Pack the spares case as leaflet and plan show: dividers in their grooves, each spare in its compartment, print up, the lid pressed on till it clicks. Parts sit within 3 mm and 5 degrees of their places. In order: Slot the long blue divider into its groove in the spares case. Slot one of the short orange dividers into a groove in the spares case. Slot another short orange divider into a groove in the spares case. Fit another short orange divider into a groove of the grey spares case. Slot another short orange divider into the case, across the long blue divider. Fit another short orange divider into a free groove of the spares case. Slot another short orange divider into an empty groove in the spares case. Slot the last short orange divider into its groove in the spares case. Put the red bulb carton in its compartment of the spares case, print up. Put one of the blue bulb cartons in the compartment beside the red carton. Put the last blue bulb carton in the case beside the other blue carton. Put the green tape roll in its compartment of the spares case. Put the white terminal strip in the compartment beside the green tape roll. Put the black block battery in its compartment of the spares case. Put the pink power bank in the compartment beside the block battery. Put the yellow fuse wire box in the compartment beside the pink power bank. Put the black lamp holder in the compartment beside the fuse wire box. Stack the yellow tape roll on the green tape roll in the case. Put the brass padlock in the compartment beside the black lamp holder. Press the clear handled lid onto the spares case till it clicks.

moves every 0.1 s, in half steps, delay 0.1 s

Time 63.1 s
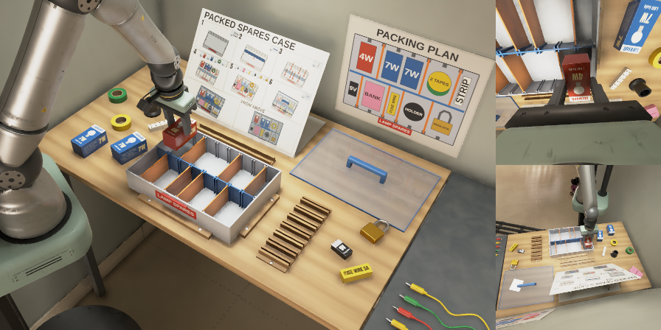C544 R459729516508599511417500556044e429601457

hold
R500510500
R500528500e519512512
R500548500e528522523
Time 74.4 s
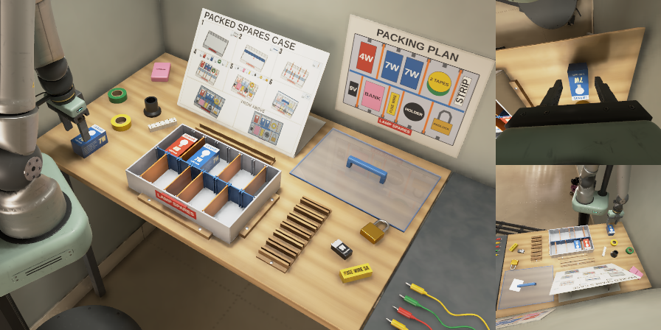C544 R388738520505600507420500560063e398598478

R500508500
R501522501
R501530501
R501528501
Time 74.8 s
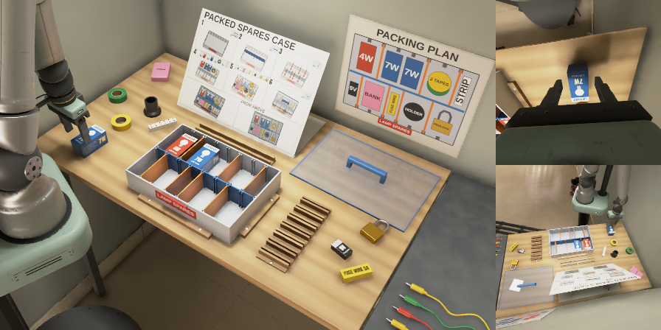C544 R388740520505600507420500560063e397599480

R501520501500502500491
R500510500
R500504500501500499488
hold
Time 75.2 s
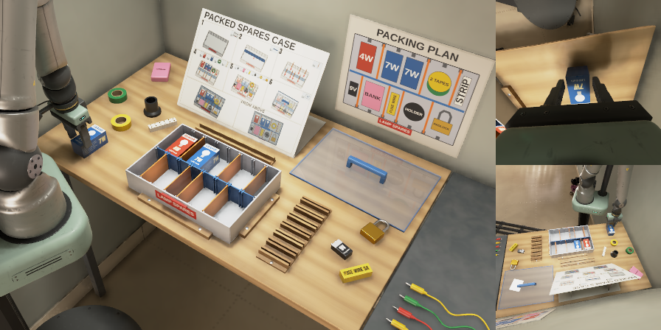C544 R388744520505600507421500561054e396602485

hold
hold
R500492500
R500480500
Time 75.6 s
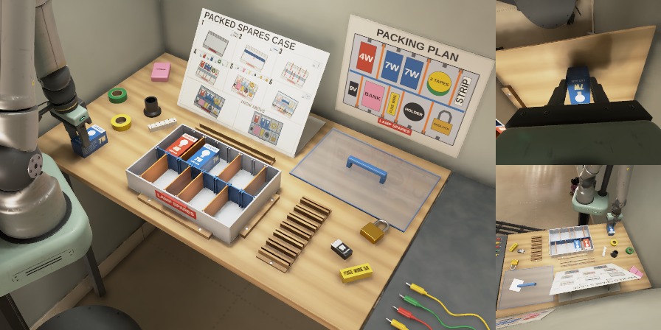C544 R388745520506600508420500561044e395602485

R500462500
R500442500
R514426497
R536420490499500501500
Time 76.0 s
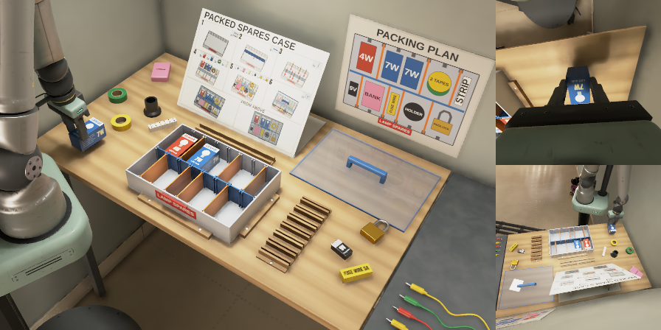C544 R388736520506600508420500561044e397597476

R566434482496498502500
R592466473
R608492468497498503500
R613500468497498503500
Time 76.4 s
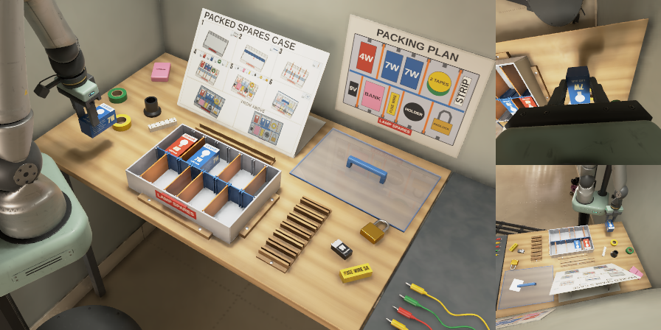C544 R402723516505600506420500560044e399592459

R613498468497498500500
R612498467497498500500e543506483
R612500467497498500500e549510482
R615500467497498500500
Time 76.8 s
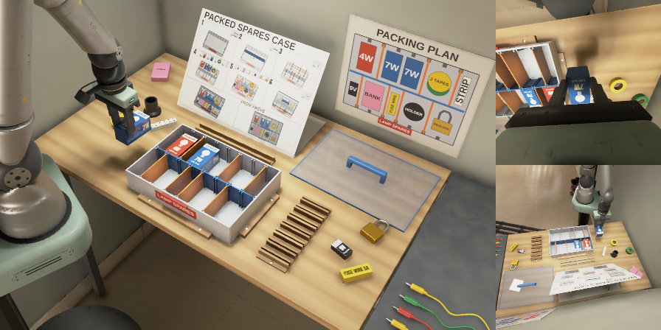C544 R427723509503600505419500559044e407592455

R610498468497498500500
R612498467496498502500
R613500468
R613500468497498500500
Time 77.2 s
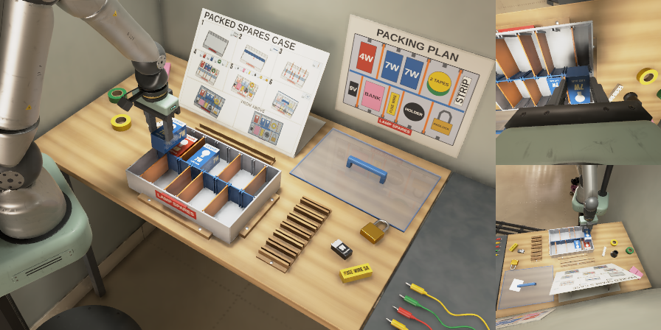C544 R452722502501600502418500558044e419595451

R605500469497498500500
R595502473
R573508480499500501500
R545516487
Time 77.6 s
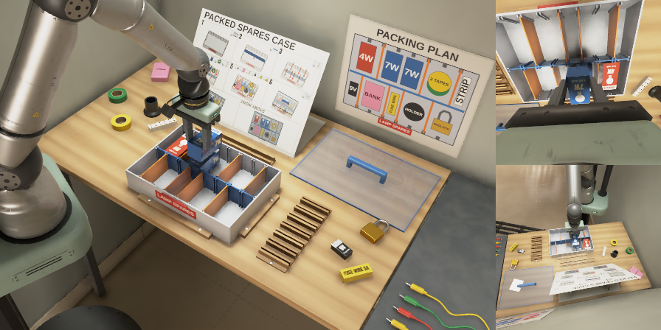C544 R475723495500600501418500557044e430600448

R520516493
R506508500
hold
hold
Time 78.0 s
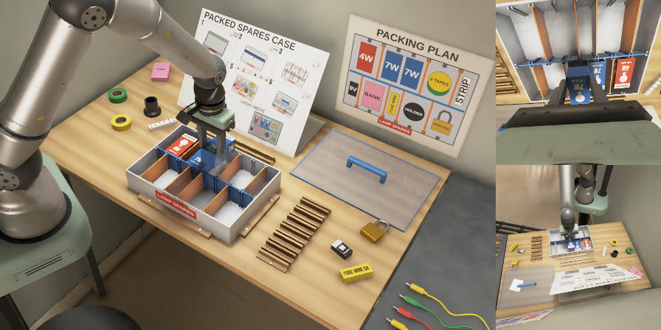C544 R481726493500600500418499557044e436603448

hold
R500518500
R500538500
R500550500
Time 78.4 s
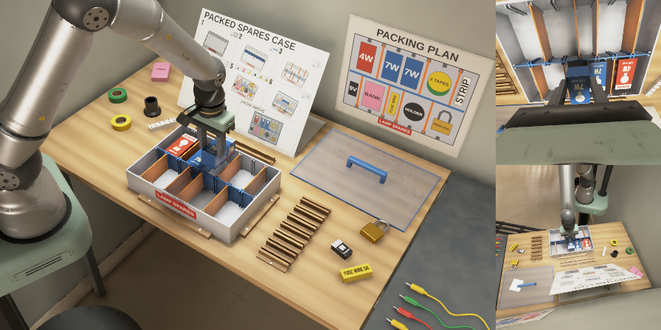C544 R481728493500600500418500557044e436604449

R497552500
R499544501
R500532500
R500524500
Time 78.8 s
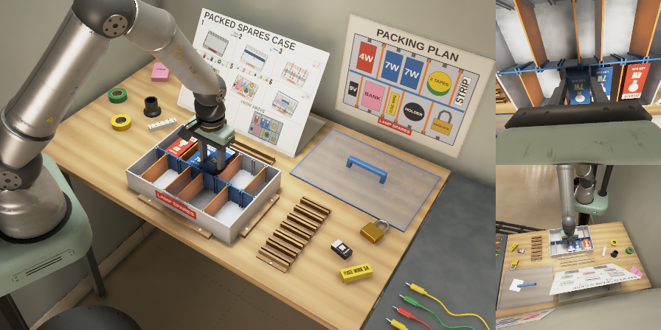C544 R481739493500600500418500557044e443609452

R500520500
R500510500
R500502500
hold
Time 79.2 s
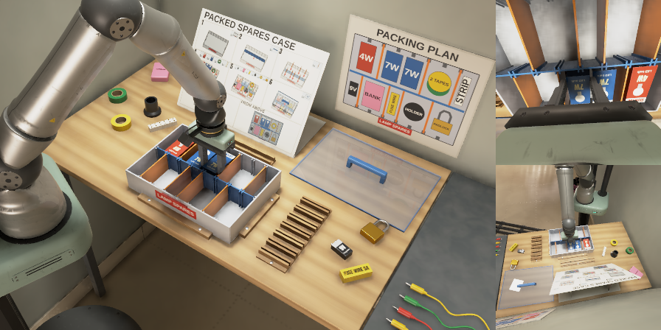C544 R481742493500600500418500557044e445610453

hold
R500500500500498500503
hold
R499498501
R496494502
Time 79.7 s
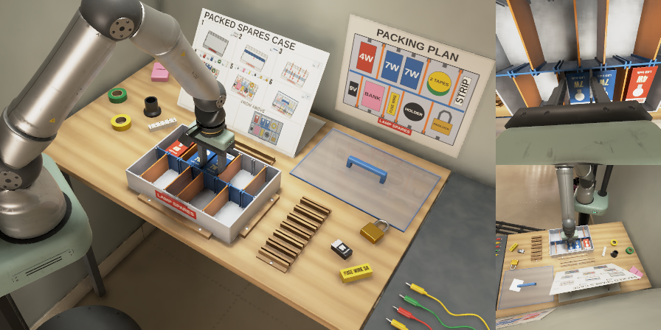C544 R481742493500600500417500556047e445610453

R494480503
R497456503
R486446515500494500503
R464448540500484500500
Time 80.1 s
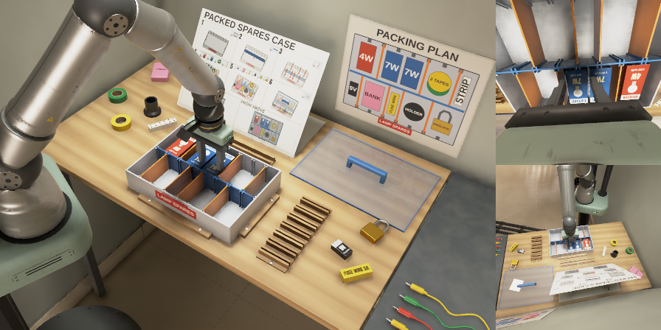C544 R480735494500600500417500555047e440606451

R442464566500474500500e471484514
R430486580500466500500e484496529
R424502585500464500505e492504541
R422506588500464500500
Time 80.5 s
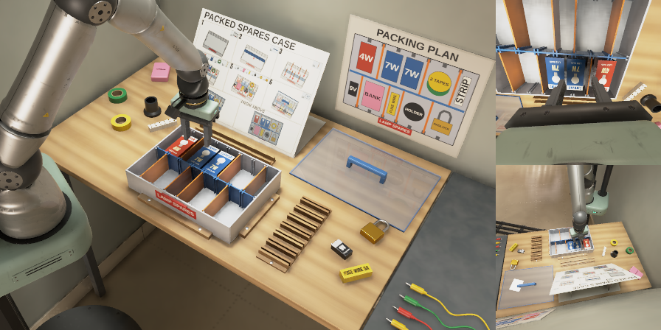C544 R469729507500600500408500540050e435604455

R422504588500462500504
R422502588500462500500
R422504588500464500503
R422504588500464500500
